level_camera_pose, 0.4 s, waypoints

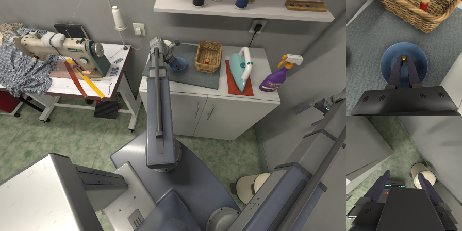R 748 680 339, 0 100 0, 64 0 -77, 80. L 39 635 712, 51 81 29, 49 0 -87, 15. Camera 671, 0 88 47, 100 0 0
R687670335500600500564500423080 L510659428551581529549500413015

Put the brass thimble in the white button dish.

L508651430564568536549500413000
